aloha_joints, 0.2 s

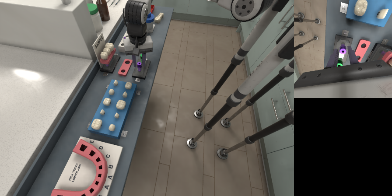R joints 28 92 -91 120 91 -88 149, 597 227 934, 0 0 -100, 84 55 1, 30. Torso joints 674. Base. Camera 378 669 1403, 21 -50 -84, -93 -37 -1
[0.481, 1.608, -1.583, 2.093, 1.593, -1.537, 2.601, 0.27, 0.674, 0.000, 0.000, 0.000]

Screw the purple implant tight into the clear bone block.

[0.481, 1.605, -1.584, 2.093, 1.591, -1.538, 2.482, 0.27, 0.675, 0.000, 0.000, 0.000]
